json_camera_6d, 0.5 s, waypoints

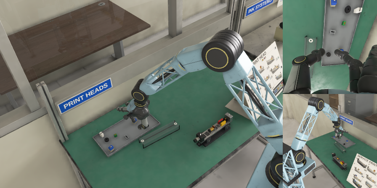R -24 154 1547, -10 62 78, -64 -64 42, 29, tips 0 -27 176, 30 125 157, 0 25 178, -30 123 159. Base. Camera 1279, -8 -73 -68
{"arm": {"position": [-0.024, 0.154, 1.547], "rotation": [-0.759, 0.457, -0.463, -0.643, -0.638, 0.424], "gripper": 0.029, "thumb": [0.000, -0.027, 0.176], "index": [0.030, 0.125, 0.157], "middle": [0.000, 0.025, 0.178], "ring": [-0.030, 0.123, 0.159]}, "base": [0.000, 0.000, 0.000]}

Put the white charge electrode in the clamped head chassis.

{"arm": {"position": [-0.216, 0.179, 1.585], "rotation": [-0.733, 0.511, -0.449, -0.678, -0.494, 0.544], "gripper": 0.029, "thumb": [0.000, -0.027, 0.176], "index": [0.030, 0.125, 0.157], "middle": [0.000, 0.025, 0.178], "ring": [-0.030, 0.126, 0.156]}, "base": [0.000, 0.000, 0.000]}
